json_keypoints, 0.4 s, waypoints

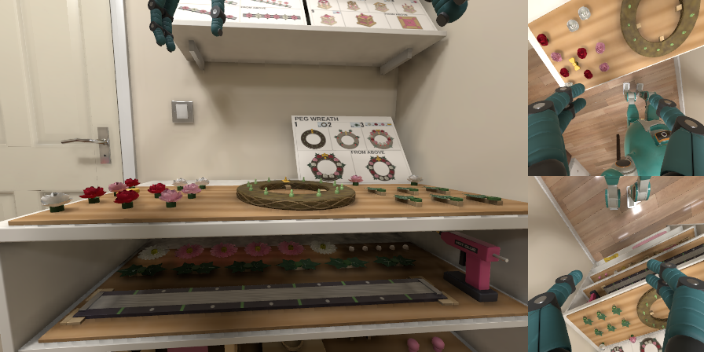R 361 -90 1080, 0 0 -100, 0 100 0, 91, tips 0 -57 146, 12 51 147, -12 51 147. L 480 284 1179, 0 0 -100, 0 -100 0, 91, tips 0 57 146, 12 -51 147, -12 -51 147. Base. Head 21 6. Camera 182 33 970, 93 35 -11, 35 -94 0
{"right": {"points": [360.7, -89.7, 1200.0, 360.9, -145.2, 1080.0, 360.8, -34.2, 1080.0], "thumb": [0.0, -57.1, 145.9], "index": [11.5, 51.0, 146.9], "middle": [-11.5, 51.0, 146.9]}, "left": {"points": [480.0, 284.4, 1298.6, 480.1, 228.9, 1178.6, 480.0, 339.8, 1178.5], "thumb": [0.0, 56.7, 146.0], "index": [11.5, -51.3, 146.9], "middle": [-11.5, -51.3, 146.9]}, "base": [0.0, 0.0, 0.000], "head": [0.361, 0.109]}

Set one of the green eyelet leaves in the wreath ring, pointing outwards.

{"right": {"points": [360.6, -89.7, 1199.9, 360.8, -129.9, 1079.9, 360.8, -49.5, 1079.9], "thumb": [0.0, -44.4, 144.3], "index": [11.5, 30.6, 130.7], "middle": [-11.5, 30.6, 130.7]}, "left": {"points": [480.0, 284.4, 1298.5, 480.1, 243.8, 1178.6, 480.0, 324.9, 1178.5], "thumb": [0.0, 44.4, 143.6], "index": [11.5, -31.2, 131.3], "middle": [-11.5, -31.2, 131.3]}, "base": [8.9, 0.1, 0.027]}
